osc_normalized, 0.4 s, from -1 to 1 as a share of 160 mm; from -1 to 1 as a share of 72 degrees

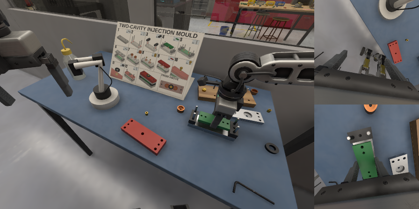R 384 -234 894, 0 0 -100, 89 -46 0, 45. L 349 250 1071, 0 0 -100, 20 -98 0, 110. Base. Camera 121 -5 1254, 70 -5 -71, -6 -100 0

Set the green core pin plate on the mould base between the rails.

[-0.002, 0.001, -0.111, 0.000, 0.000, 0.000, 0.36, 0.000, 0.000, 0.000, 0.000, 0.000, 0.000, -1.00, 0.000, 0.000, 0.000]
